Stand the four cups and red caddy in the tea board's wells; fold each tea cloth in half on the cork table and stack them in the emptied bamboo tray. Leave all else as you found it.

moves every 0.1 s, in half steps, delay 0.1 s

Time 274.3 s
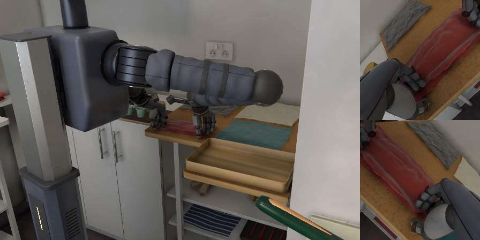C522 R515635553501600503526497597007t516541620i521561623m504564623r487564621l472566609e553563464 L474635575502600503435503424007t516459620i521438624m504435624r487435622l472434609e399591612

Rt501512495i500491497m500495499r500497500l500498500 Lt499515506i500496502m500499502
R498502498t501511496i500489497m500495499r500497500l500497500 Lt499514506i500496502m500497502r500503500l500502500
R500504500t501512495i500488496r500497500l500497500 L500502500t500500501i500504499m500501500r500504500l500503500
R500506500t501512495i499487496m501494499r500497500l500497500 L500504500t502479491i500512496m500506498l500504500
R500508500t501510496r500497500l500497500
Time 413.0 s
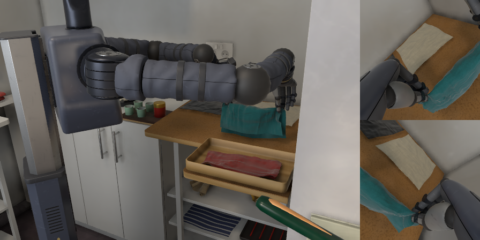C522 R584601535508600500533497594000t516539626i521552626m503551625r487547622l473549609e538552440 L542601556508600497433503426000t515459626i522448626m503449627r488453622l472451609e473562603

R495460482496504496500 L495460484494504498500
R493466476m501496498 L493466478496504498500
R492474468498502498500 L492474470496504498500
R490482461496504496500 L492480462496504498500
R488488459496504496500 L490488457496504498500e513492485
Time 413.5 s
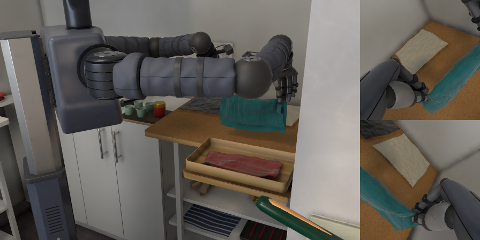C522 R583592528512599497536498593000t516539626i521552626m504551625r487547622l473549609e537548433 L541592550510599492430502428000t515459626i522448626m503449627r488453622l472451609e475560601

R486494459496504496500 L488494459496504498500e511486489
R488498459496504496500 L488498459496504498500e510476491
R488498457498502496500 L488500457494502498500e513470487
R488498457498502496500 L488500457496502498500e513466487
R488498457496502498500e486492461 L490498457496502498500e515468481
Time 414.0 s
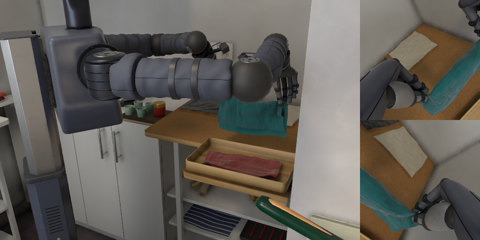C522 R580591516516599494539499592000t516539626i521552626m504551625r487547622l473549609e534547422 L538591539512599488428500430000t515459626i522448626m503449627r488453622l472451609e478553598

R488500457496502498500e484490463 L488498459496502498500e511472485
R488500457498502496500 L488500459496502498500e513480479
R488500459498502496500 L488500459496504498500
R490498463498502498500 L490498463496504498500
R492500468498502500500 L492500470
